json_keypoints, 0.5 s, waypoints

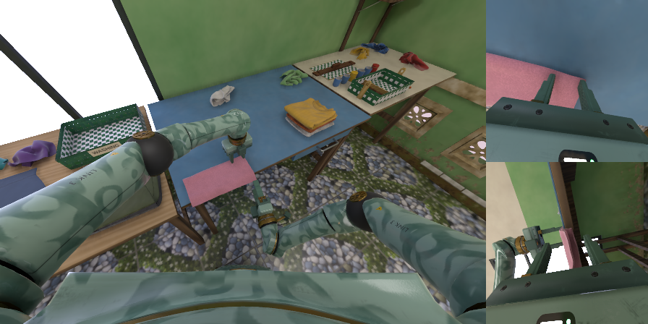R 434 -51 775, 97 25 -2, -2 0 -100, 62. L 567 25 802, 4 3 -100, 49 -87 0, 45. Base. Head 0 54. Camera 137 0 1370, 58 0 -81, 0 -100 0
{"right": {"points": [318.0, -81.2, 777.3, 434.8, -50.8, 816.4, 433.3, -50.8, 733.9]}, "left": {"points": [561.8, 22.1, 922.1, 582.4, -3.1, 802.2, 550.8, 53.4, 802.3]}, "base": [0.0, 0.0, 0.000], "head": [0.001, 0.949]}

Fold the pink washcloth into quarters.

{"left": {"points": [561.3, 22.4, 917.5, 581.6, -1.5, 797.7, 551.5, 52.4, 797.7]}}
